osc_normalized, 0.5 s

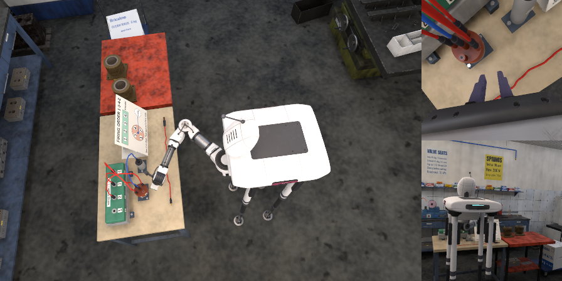R 729 -14 135, 33 -14 -93, -41 -91 -1, 26. Base. Camera 352 579 2018, -2 -42 -91, -99 12 -3

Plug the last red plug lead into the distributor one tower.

[-0.131, 0.070, -0.079, 0.193, 0.329, -0.420, 0.54, 0.000, 0.000, 0.000]
